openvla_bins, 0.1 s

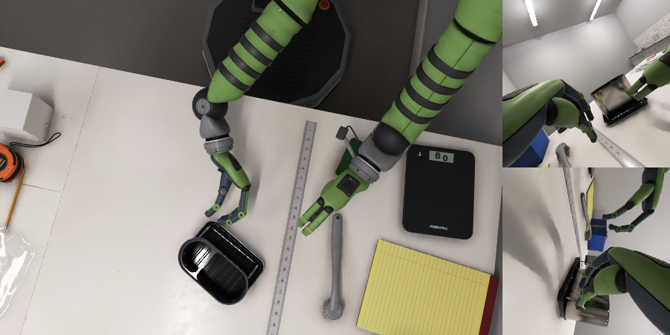R -80 108 967, -40 86 31, 87 46 -19, 19, tips 15 24 147, 23 58 144, 6 58 144. L 127 116 919, -40 61 68, 52 -46 72, 20, tips 15 -24 147, 23 -58 144, 6 -58 144. Camera 1029, 1 -19 -98

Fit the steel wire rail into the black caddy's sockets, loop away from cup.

127 131 129 128 127 126 43 128 128 128 128 128 128 128 128 128 128 128 128 128 128 128 43 128 128 128 128 128 128 128 128 128
